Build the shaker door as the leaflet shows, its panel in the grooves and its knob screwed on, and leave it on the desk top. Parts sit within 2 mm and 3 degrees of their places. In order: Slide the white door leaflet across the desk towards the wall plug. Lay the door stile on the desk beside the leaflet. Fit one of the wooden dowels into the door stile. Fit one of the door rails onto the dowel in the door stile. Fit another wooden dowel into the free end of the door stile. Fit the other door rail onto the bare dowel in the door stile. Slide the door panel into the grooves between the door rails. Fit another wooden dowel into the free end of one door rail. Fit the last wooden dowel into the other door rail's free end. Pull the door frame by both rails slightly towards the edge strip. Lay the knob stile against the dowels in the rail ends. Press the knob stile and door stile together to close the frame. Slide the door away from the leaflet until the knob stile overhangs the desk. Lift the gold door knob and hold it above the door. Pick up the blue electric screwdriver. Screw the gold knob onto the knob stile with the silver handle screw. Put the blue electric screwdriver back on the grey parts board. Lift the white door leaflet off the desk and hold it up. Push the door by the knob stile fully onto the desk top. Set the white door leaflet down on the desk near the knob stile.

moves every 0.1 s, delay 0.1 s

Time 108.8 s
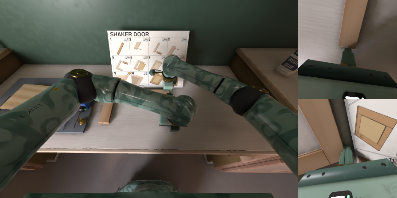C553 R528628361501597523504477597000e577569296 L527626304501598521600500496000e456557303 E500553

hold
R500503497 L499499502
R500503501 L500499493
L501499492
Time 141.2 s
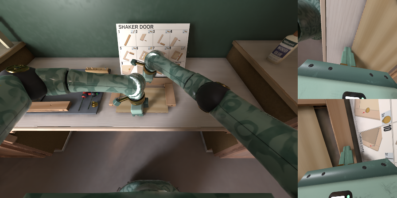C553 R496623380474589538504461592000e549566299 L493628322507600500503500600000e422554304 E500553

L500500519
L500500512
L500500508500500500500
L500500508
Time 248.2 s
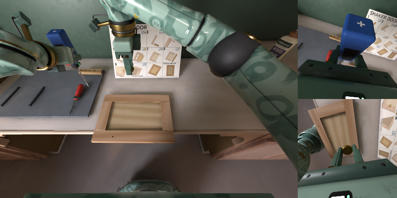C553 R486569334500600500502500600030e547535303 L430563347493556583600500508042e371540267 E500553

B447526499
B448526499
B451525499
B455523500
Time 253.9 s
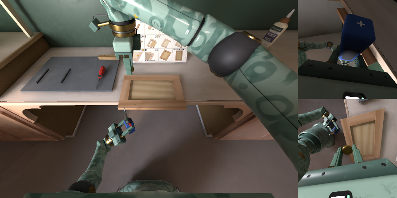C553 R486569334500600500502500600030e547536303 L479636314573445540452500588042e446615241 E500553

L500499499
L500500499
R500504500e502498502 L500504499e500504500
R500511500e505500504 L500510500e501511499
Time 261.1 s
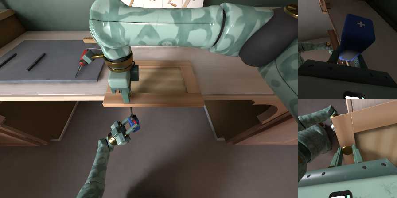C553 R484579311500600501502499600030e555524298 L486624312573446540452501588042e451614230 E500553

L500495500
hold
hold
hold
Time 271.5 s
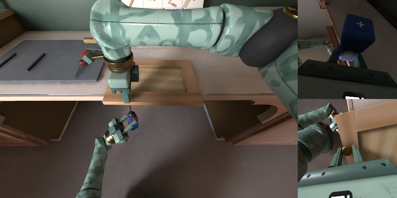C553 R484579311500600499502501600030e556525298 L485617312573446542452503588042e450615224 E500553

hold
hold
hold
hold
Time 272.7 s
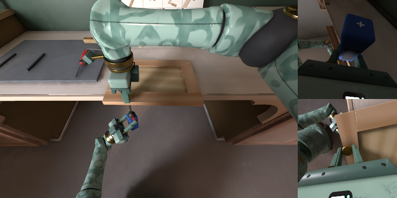C553 R484579311500600500502500600030e556525298 L485617312573446542452503588042e450615224 E500553

hold
hold
hold
hold
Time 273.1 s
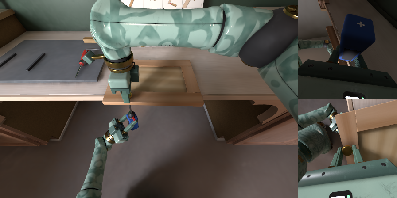C553 R484579311500600500502500600030e556525298 L485617312573446542452503588042e450615224 E500553

hold
hold
hold
hold
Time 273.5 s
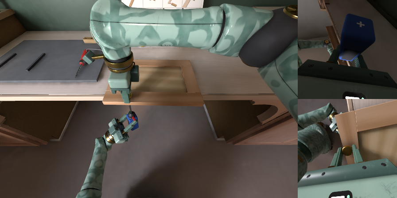C553 R484579311500600500502500600030e556525298 L485617312573446542452503588042e450615224 E500553

hold
hold
hold
hold
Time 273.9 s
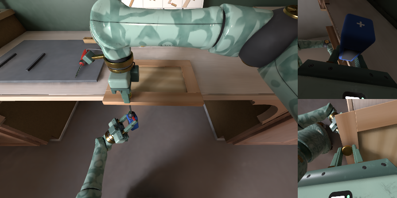C553 R484579311500600500502500600030e556525298 L485617312573446542452503588042e450615224 E500553

hold
hold
hold
hold
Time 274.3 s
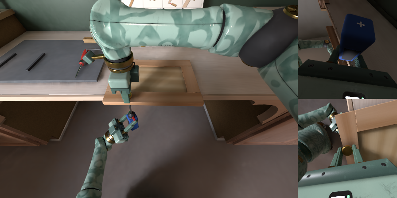C553 R484579311500600500502500600030e556525298 L485617312573446542452503588042e450615224 E500553

hold
hold
hold
hold
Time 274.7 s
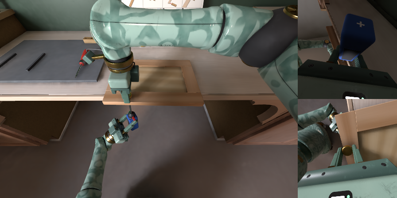C553 R484579311500600500502500600030e556525298 L485617312573446542452503588042e450615224 E500553

hold
hold
hold
hold
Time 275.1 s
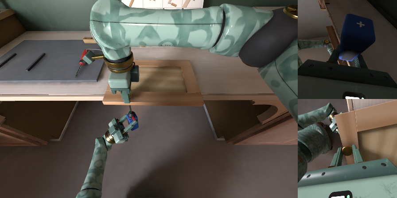C553 R484579311500600500502500600030e556525298 L485617312573446542452503588042e450615224 E500553

hold
hold
hold
hold
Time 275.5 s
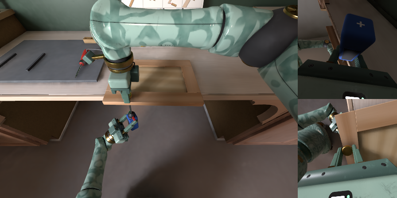C553 R484579311500600500502500600030e556525298 L485617312573446542452503588042e450615224 E500553

hold
hold
hold
hold
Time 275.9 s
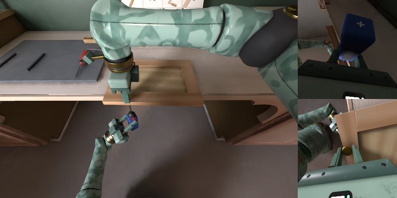C553 R484579311500600500502500600030e556525298 L485617312573446542452503588042e450615224 E500553

hold
hold
hold
hold
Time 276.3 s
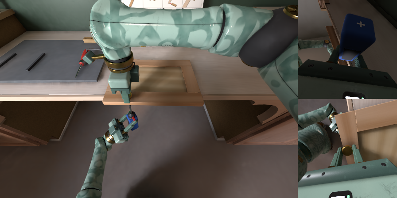C553 R484579311500600500502500600030e556525298 L485617312573446542452503588042e450615224 E500553

hold
hold
hold
hold
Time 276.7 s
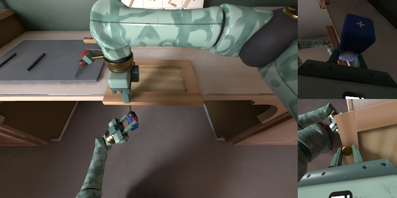C553 R484579311500600500502500600030e556525298 L485617312573446542452503588042e450615224 E500553

hold
hold
hold
hold
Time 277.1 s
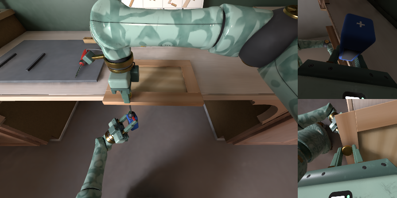C553 R484579311500600500502500600030e556525298 L485617312573446542452503588042e450615224 E500553

hold
hold
hold
hold
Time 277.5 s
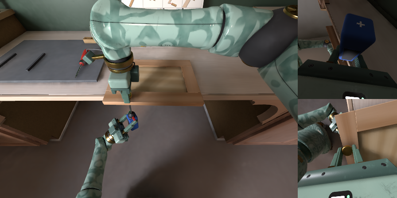C553 R484579311500600500502500600030e556525298 L485617312573446542452503588042e450615224 E500553

hold
hold
hold
R500504500 L503496500
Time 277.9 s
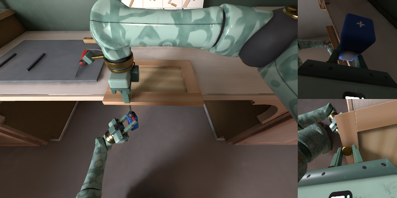C553 R484579311500600500502500600030e556525298 L485617312573446542452503588042e450615224 E500553

R500503500 L503497501
R500501500 L502499501
R500499500 L502500501
R500496500
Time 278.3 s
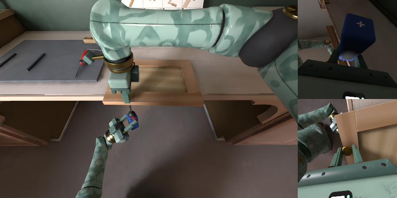C553 R484579311500600500502500600030e556525298 L485617312573445541452502588042e450615226 E500553

R500491500 L501500499
R500486500
R500482501
R500480501
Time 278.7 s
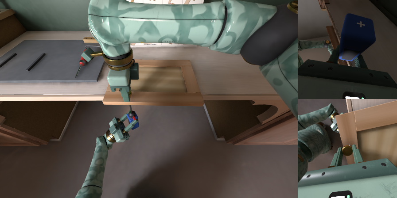C553 R484577311500600500502500600030e555523297 L485617313573445540452501588042e450615226 E500553

R499480501
R499487501
R500494500
hold
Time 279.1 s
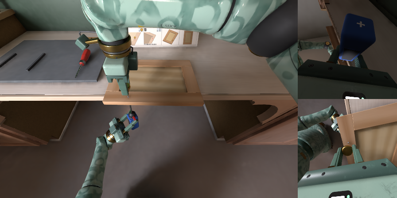C553 R484570312500600500502500600030e555518296 L486617313573445541452501588042e450615226 E500553

hold
hold
L500499500
L500500501
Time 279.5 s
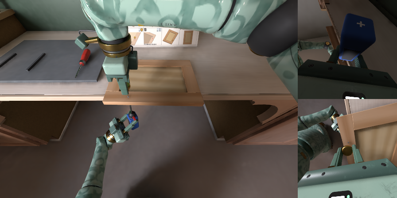C553 R484570312500600500502500600030e555518296 L486617313573445541452501588042e450615226 E500553

L500503501
L500505500
L500506499
L500506499
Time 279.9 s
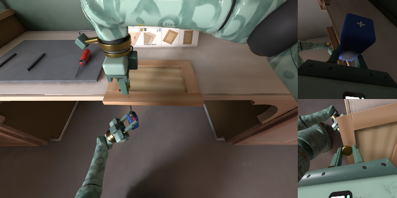C553 R484570312500600500502500600030e555518296 L485619313573445540452500588042e450615228 E500553

L500506500
L500505500
L500503500
hold
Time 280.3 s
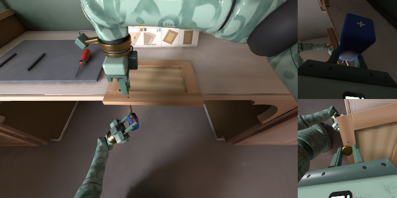C553 R484570312500600500502500600030e555518296 L485622313573445540452501588042e449614229 E500553

hold
hold
hold
R500507501500500505500
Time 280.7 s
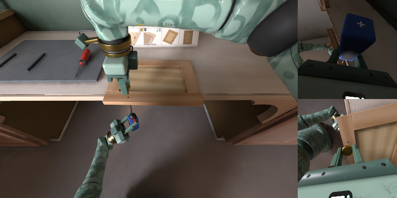C553 R484570312500600500502500600030e555518296 L485622313573445540452501588042e449614229 E500553

R499515502500500510500
R500518503500500510500
R500516501500500508500
R500512500
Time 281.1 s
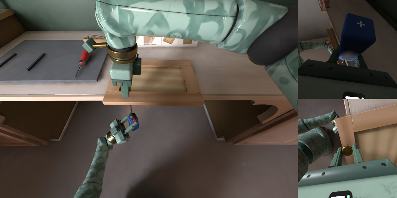C553 R484575313490599500502500600030e560525298 L485622313573445540452501588042e449614229 E500553

R500509500500500502500
R500506499
R500505499
hold
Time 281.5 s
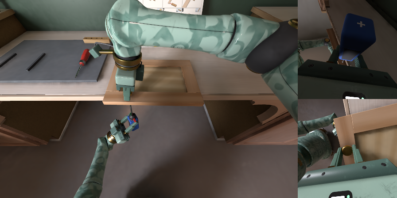C553 R484579313486599500502500600030e562530299 L485622313573445540452501588042e449614229 E500553

hold
hold
R500501499500500500510
R500500499500500500505
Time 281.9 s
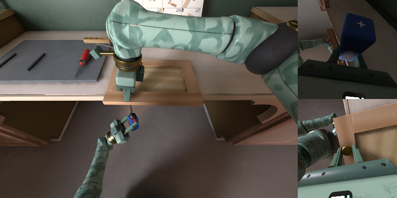C553 R484580313486599500502500600030e562530299 L485622313573445540452501588042e449615230 E500553

hold
hold
hold
hold
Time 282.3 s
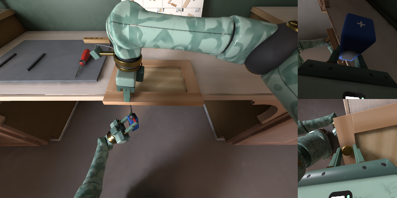C553 R484580313486599500502500600035e562530299 L485622313573445540452501588042e449615229 E500553

R500499500500500498500
R500498500500500494500
R500497499500500491500
R500496499501500490500
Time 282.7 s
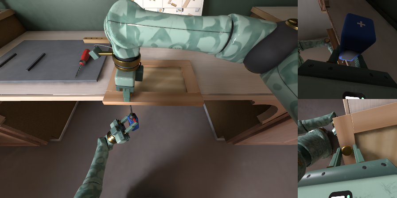C553 R484580313489599500502501600035e560529298 L485622313573445540452501588042e449614229 E500553

R500497499501500492500
hold
hold
hold
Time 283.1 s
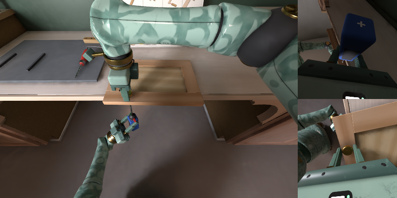C553 R484579313500600500502500600035e555524298 L485622313573445540452501588042e449614229 E500553

hold
hold
R500499499500500500464
hold
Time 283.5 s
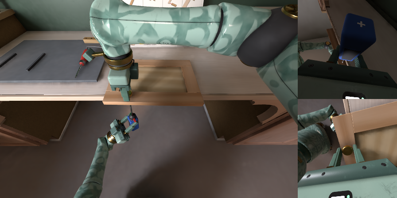C553 R484579313500600500502500600035e555524298 L485622313573445540452501588042e449614229 E500553

hold
hold
hold
hold
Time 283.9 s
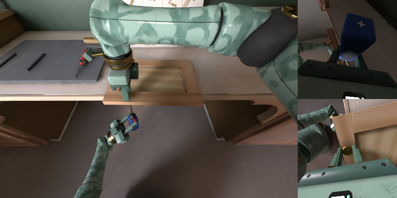C553 R484579313500600500502500600030e555524298 L485622313573445540452501588042e449614229 E500553

hold
hold
hold
hold
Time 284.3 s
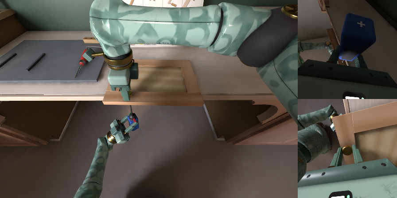C553 R484579313500600500502500600030e555524298 L485622313573445540452501588042e449614229 E500553

R500498500
hold
hold
hold
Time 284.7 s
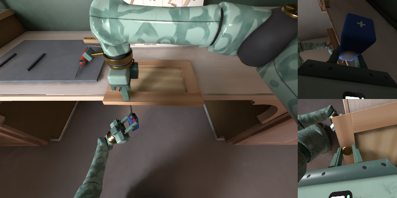C553 R484579313500600500502500600030e555524298 L485622313573445540452501588042e449614229 E500553

R499500499
R499502499
hold
hold
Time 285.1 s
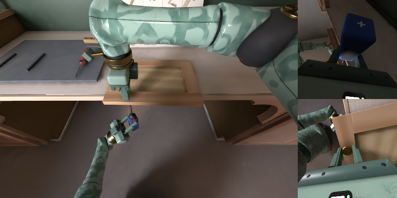C553 R483579313500600500502500600030e554524298 L485622313573445540452501588042e449614229 E500553

hold
hold
hold
L500497500
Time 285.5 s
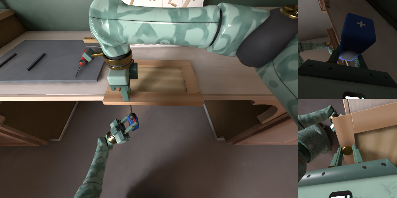C553 R483579313500600500502500600030e554525298 L485622313573445540452501588042e449615230 E500553

R501502499 L500495500
L501494499
R501503499 L501494499
L500495499
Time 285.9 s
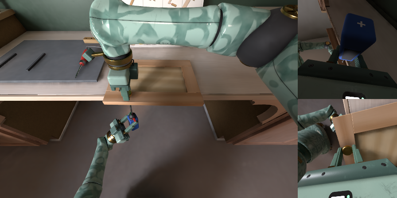C553 R484579313500600500502500600030e555525298 L485621313573445540452501588042e449615229 E500553

L500495500
L500496500
hold
hold
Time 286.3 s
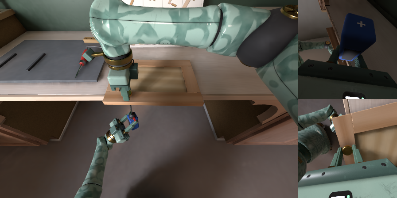C553 R484579313500600500502500600030e555525298 L485620313573445540452500588042e450615228 E500553

L500498500
L500497500
L501497500
L501497500
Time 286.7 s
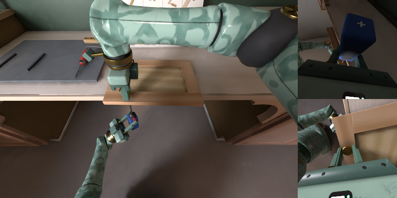C553 R484579313500600500502500600030e555525298 L485619313573445540452501588042e450615228 E500553

L501497500
L500497499
L500497499
hold
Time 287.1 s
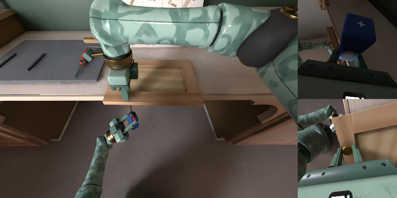C553 R484579313500600500502500600030e555525298 L485619313573445540452501588042e450615227 E500553

hold
hold
hold
L501498500
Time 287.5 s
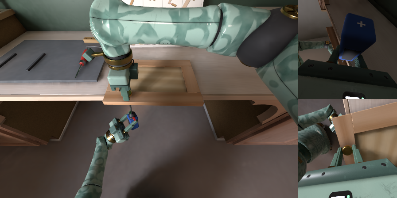C553 R484579313500600500502500600030e555525298 L485618313573445540452501588042e450615227 E500553

R500504500 L501497500
R500505500 L500496500
L500495500
R501506499
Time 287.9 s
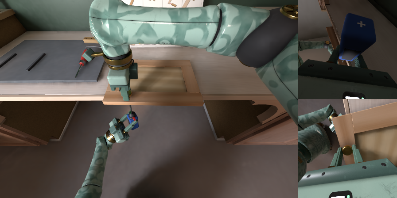C553 R483579313500600500502500600030e554525298 L485618313573445541452501588042e450615227 E500553

hold
L501494501
hold
hold
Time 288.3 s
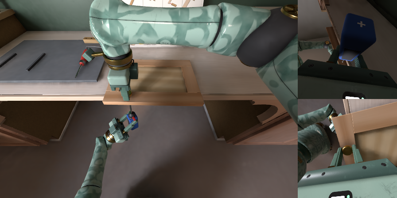C553 R484579313500600500502500600030e555524298 L485618313574446541452501588042e450615227 E500553

hold
hold
hold
R500506500 L502494500
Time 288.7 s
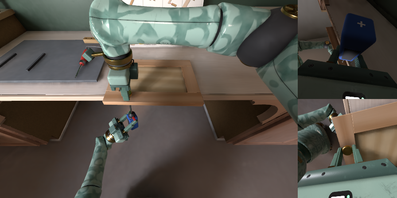C553 R484579313500600500502500600030e554524298 L485618313574446541452501588042e450615226 E500553

hold
hold
L501494500
hold
